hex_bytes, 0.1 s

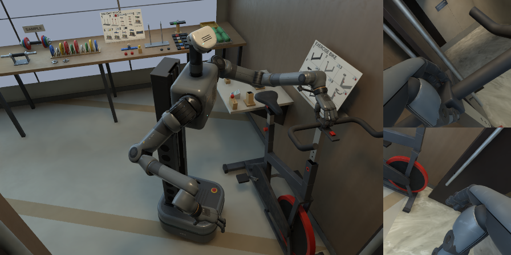R 48 1118 616, 0 100 0, 100 0 -3, 96, tips 17 -13 122, 29 106 123, 6 107 125, -18 107 121. L 613 876 1006, 3 95 -30, -24 30 92, 48, tips 16 -19 123, 27 -83 125, 6 -83 125, -15 -76 121. Base. Camera 2011, -2 66 75, 100 3 0

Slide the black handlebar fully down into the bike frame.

80080080080080080000080080080080080080080080080080080080080D8037FD800800800A85800800800800800800800800800800800800800800800
